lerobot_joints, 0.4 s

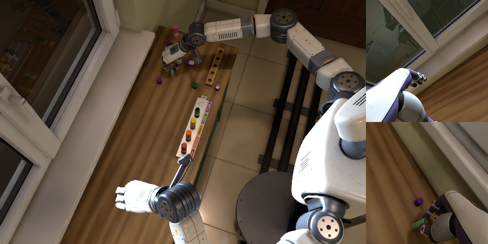R joints 75 47 -88 67 94 -42 -15, 691 -308 815, 0 0 -100, 86 50 0, 1, tips 15 36 125, 16 61 125, 7 43 73, -10 40 65, -21 39 59. L joints 96 59 -56 104 76 -100 39, 539 307 1171, 0 0 -100, -100 0 0, 96, tips 15 12 123, 21 -106 124, 4 -106 125, -13 -107 122, -28 -104 102. Torso joints 642. Base. Camera 380 467 2144, 13 -38 -92, -94 -33 1
{"right_j1.pos": 75.1, "right_j2.pos": 47.2, "right_j3.pos": -88.0, "right_j4.pos": 66.6, "right_j5.pos": 93.6, "right_j6.pos": -41.6, "right_j7.pos": -15.2, "right_grip.pos": 1, "right_thumb_x.pos": 14.9, "right_thumb_y.pos": 36.1, "right_thumb_z.pos": 124.5, "right_index_x.pos": 15.6, "right_index_y.pos": 60.8, "right_index_z.pos": 125.2, "right_middle_x.pos": 6.6, "right_middle_y.pos": 43.3, "right_middle_z.pos": 72.9, "right_ring_x.pos": -9.8, "right_ring_y.pos": 40.2, "right_ring_z.pos": 65.0, "right_little_x.pos": -21.0, "right_little_y.pos": 39.1, "right_little_z.pos": 58.6, "left_j1.pos": 95.6, "left_j2.pos": 58.7, "left_j3.pos": -56.1, "left_j4.pos": 103.9, "left_j5.pos": 76.1, "left_j6.pos": -99.8, "left_j7.pos": 39.3, "left_grip.pos": 100, "left_thumb_x.pos": 15.1, "left_thumb_y.pos": 12.0, "left_thumb_z.pos": 123.1, "left_index_x.pos": 21.1, "left_index_y.pos": -105.7, "left_index_z.pos": 124.2, "left_middle_x.pos": 4.0, "left_middle_y.pos": -106.2, "left_middle_z.pos": 125.3, "left_ring_x.pos": -12.5, "left_ring_y.pos": -106.9, "left_ring_z.pos": 121.5, "left_little_x.pos": -28.1, "left_little_y.pos": -104.4, "left_little_z.pos": 102.2, "t1.pos": 642.3, "forward.pos": 0.0, "left.pos": 0.0, "turn_left.pos": 0.0}

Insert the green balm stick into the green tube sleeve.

{"right_j1.pos": 78.7, "right_j2.pos": 51.3, "right_j3.pos": -89.6, "right_j4.pos": 79.0, "right_j5.pos": 86.5, "right_j6.pos": -43.4, "right_j7.pos": -2.9, "right_grip.pos": 0, "right_thumb_x.pos": 16.5, "right_thumb_y.pos": 49.7, "right_thumb_z.pos": 119.9, "right_index_x.pos": 18.5, "right_index_y.pos": 46.7, "right_index_z.pos": 120.1, "right_middle_x.pos": 6.6, "right_middle_y.pos": 43.3, "right_middle_z.pos": 68.7, "right_ring_x.pos": -9.8, "right_ring_y.pos": 40.1, "right_ring_z.pos": 60.7, "right_little_x.pos": -19.9, "right_little_y.pos": 39.2, "right_little_z.pos": 54.3, "left_j1.pos": 95.6, "left_j2.pos": 58.7, "left_j3.pos": -56.1, "left_j4.pos": 104.0, "left_j5.pos": 76.1, "left_j6.pos": -99.8, "left_j7.pos": 39.3, "left_grip.pos": 100, "left_thumb_x.pos": 15.1, "left_thumb_y.pos": 12.0, "left_thumb_z.pos": 123.1, "left_index_x.pos": 21.1, "left_index_y.pos": -105.7, "left_index_z.pos": 124.2, "left_middle_x.pos": 4.0, "left_middle_y.pos": -106.2, "left_middle_z.pos": 125.3, "left_ring_x.pos": -12.5, "left_ring_y.pos": -106.9, "left_ring_z.pos": 121.5, "left_little_x.pos": -28.1, "left_little_y.pos": -104.4, "left_little_z.pos": 102.2, "t1.pos": 642.3, "forward.pos": 0.0, "left.pos": 0.1, "turn_left.pos": 0.0}
